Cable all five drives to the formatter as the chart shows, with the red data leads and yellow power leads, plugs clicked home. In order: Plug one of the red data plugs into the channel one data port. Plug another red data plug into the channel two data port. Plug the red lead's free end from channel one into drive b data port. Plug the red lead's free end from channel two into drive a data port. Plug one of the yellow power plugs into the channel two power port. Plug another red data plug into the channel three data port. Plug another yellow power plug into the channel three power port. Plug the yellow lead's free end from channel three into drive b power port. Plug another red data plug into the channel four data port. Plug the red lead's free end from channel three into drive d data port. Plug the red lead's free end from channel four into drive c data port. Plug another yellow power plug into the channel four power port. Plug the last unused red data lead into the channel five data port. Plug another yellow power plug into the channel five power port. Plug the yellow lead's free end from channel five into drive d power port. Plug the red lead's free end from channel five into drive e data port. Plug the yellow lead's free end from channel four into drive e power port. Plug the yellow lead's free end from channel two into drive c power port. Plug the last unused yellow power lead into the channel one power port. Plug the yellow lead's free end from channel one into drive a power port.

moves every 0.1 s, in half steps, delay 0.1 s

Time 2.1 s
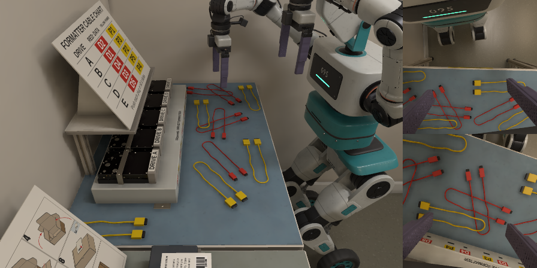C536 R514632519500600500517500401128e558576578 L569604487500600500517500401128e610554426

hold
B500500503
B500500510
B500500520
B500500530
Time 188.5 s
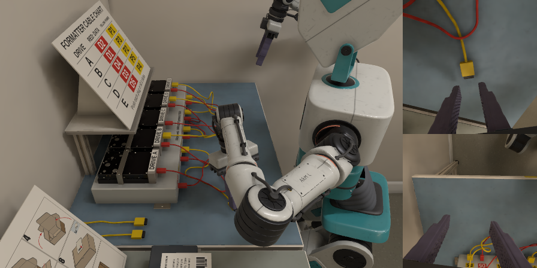C536 R556629554474597504486500401070e633601578 L523672396513596477587500549032e524607337

L492530516
L485512528
L483502532
L482500529
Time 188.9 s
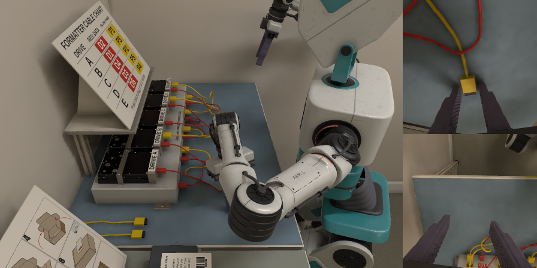C536 R556629554474597504486500401070e633601578 L521678400513596477587500548032e521609340

L489500519
hold
hold
L500500500500500500468
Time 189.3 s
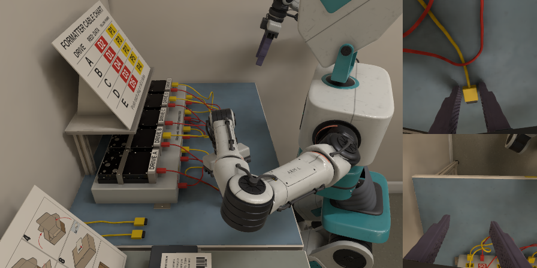C536 R556629554474597504486500401070e633601578 L519678404513597477587500549032e518607344

hold
hold
hold
hold
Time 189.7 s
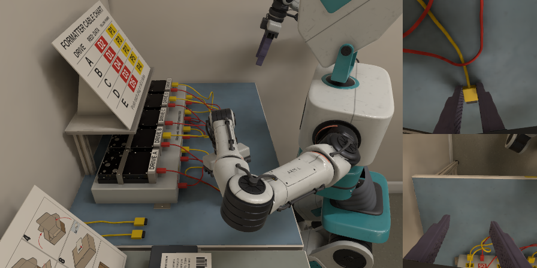C536 R556629554474597504486500401070e633601578 L519678404513597477587500549023e518607344

hold
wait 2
L490496517
L480490532
L480464537
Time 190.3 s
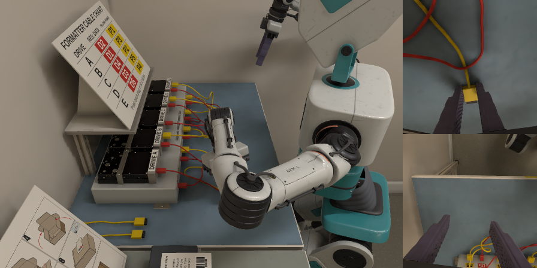C536 R556629553474597504486500401070e633601578 L518677406513597477587500549023e517607346

L483432532e491460530
L490406517
L497390505
L500386500
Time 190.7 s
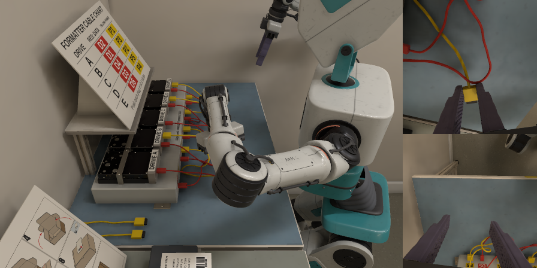C536 R556629554474597504486500401070e633601578 L515664411513597477587500549023e515600352

L504386500500496500500e513454513
L524398507500478500500e516452512
L544416515498458499500e516454512
L561452523498440499500e516466505
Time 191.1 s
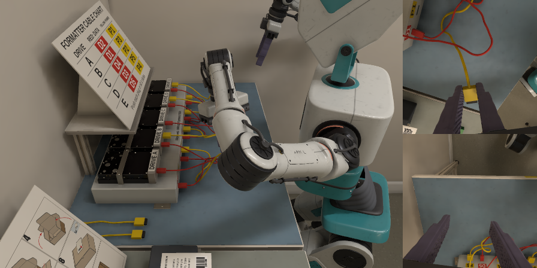C536 R556629554474597504486500401070e633601578 L518638413515597480581500558023e518590353

L571484529498430499500e518476494
L572498532501424498500e520482491
L565500540501422498500e520482491
L550502549501422498500e515482498
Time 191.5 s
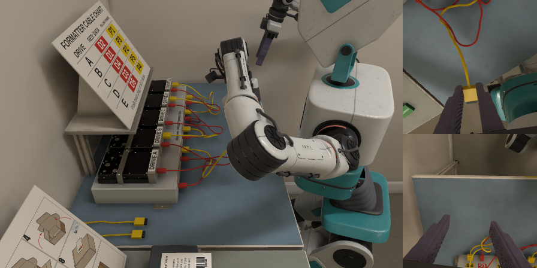C536 R556629554474597504486500401070e633601578 L533634419523597489541500591023e522584353

L535502559501424498500e512478507
L518500570501424498500e510472515
L505500576500422500500e509468524
L497500582502422501500e510466530
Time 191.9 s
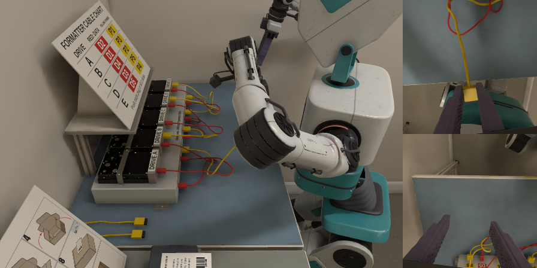C536 R556629554474597504486500401070e633601578 L540634433526597504484501599023e524579355

L490500583502424501500e504474533
L481500577502424501500e498480534
L472500572502422501500e499480532
L462500566502422501500e497486531
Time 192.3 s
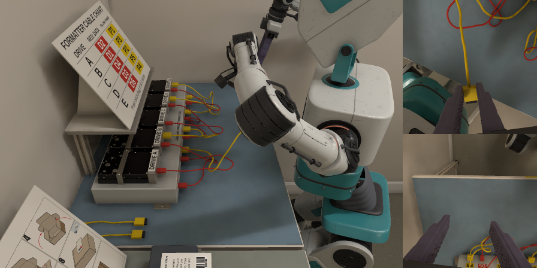C536 R556629554474597504486500401070e633601578 L537634450519597517432500574023e525572362

L450500559502424501500e503484530
L439500550502424501500e510478530
L432498546502424501500e502484532
L429500543500422500500
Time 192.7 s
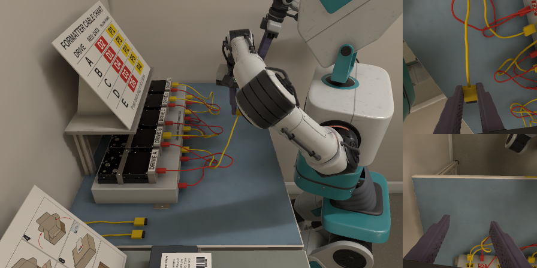C536 R556629554474597504486500401070e633601578 L525634462506597525403500524023e526568369

L426502544500422500500
L426498544502424501500e504482551
L427498542501424503500e501486559
L426500541499424502500e507484570
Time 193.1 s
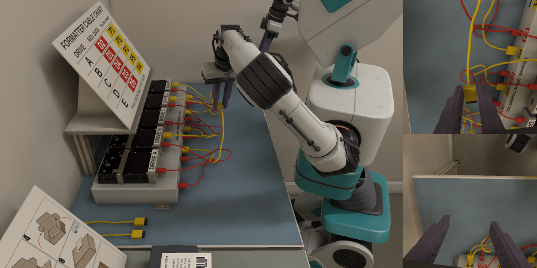C536 R556629554474597504486500401070e633601578 L510634472492597525406500467023e526564380

L426500544502424501500e502494574
L429500543502422501500e499500579
L427500542501422503500e496510587
L426500544501424503500e495520593
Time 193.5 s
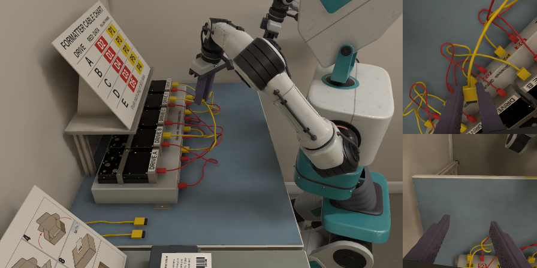C536 R556629554474597504486500401070e633601578 L494634481480597515440500420023e527563396

L427504542502426501500e490534597
L429526539502432501500e483548593
L435552533501442503500e476562581
L453576520501464503500e471560548
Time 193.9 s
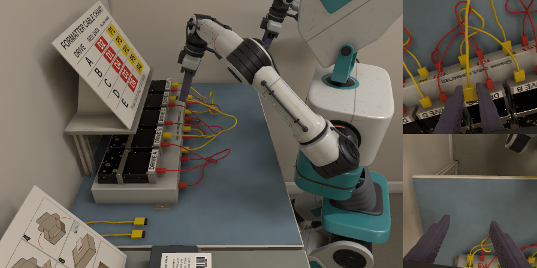C536 R556629554474597504486500401070e633601578 L478638490475597502489500401023e524571417

L474588508502486501500e473544514
L488574500
L491550499
L496526500
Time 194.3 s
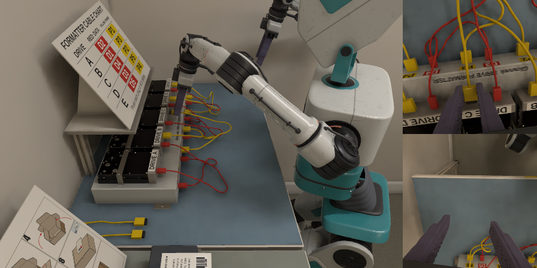C536 R556629554474597504486500401070e633601577 L473653492474597500500500400023e519581423

L498508499
hold
hold
L493500500500498500500
L488500500
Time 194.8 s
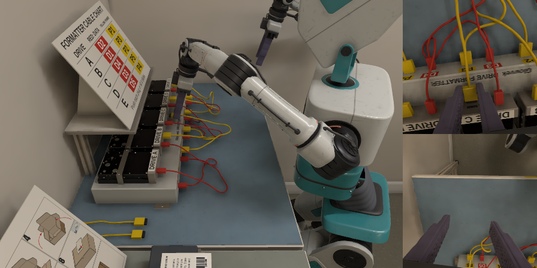C536 R556629554474597504486500401070e633601578 L472656492474597500500500400023e518582423

L486500501500498500500
L484498500
L482498499
L479498499
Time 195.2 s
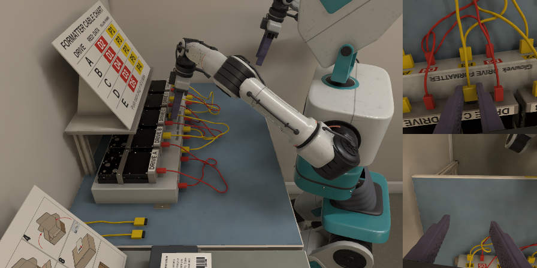C536 R556629554474597504486500401070e633601578 L470656492475597500501500400023e517584424

L474500501
L469500500
hold
hold
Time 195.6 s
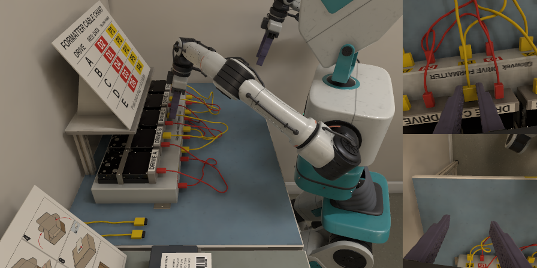C536 R556629554474597504486500401070e633601577 L468656492476597499501500400023e517586426

L489500498
L497500498
L501500498
L505498499
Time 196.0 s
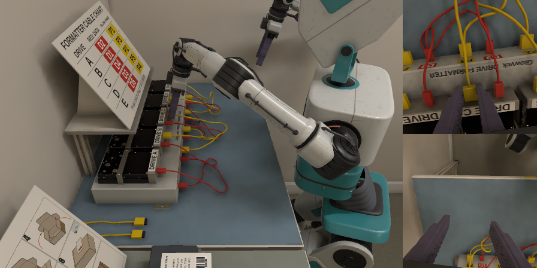C536 R556629554474597504486500401070e633601578 L468656492475597500501500400023e517585425

L505498499
hold
hold
L505498499498500499521
hold
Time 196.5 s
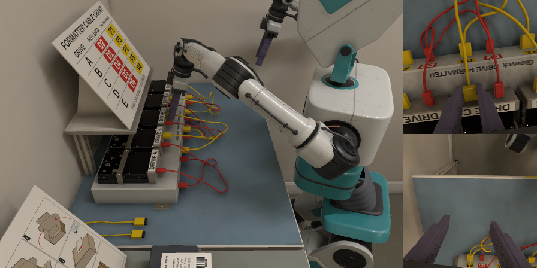C536 R556629554474597504486500401070e633601578 L468656492473596500501501400023e517585424

hold
hold
hold
hold
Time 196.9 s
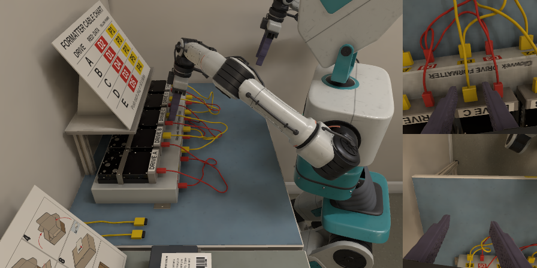C536 R556629554474597504486500401070e633601577 L468656492474596500501500400044e517585424

L507494500
L522478499
L534464486500510500500e512458470
L542456462500530500500
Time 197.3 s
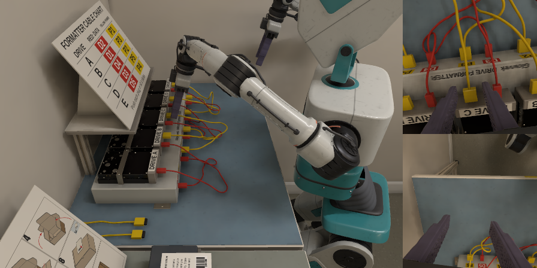C536 R556629554474597504486500401070e633601578 L472653492474596500500500400044e518583424

L536464433500550500488
L522482410501566498500
L513494398499574497500e483500351
L510498396499578497500e490516356
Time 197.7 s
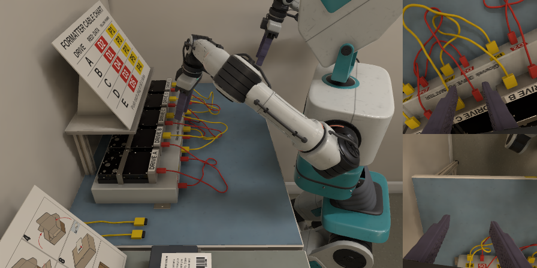C536 R556629554474597503486500401070e633601578 L478647479475596509467500406044e517574401

L511498397498578499500
L510500396498578499500
L508500395498578499500
L510500396498578499500e514552401
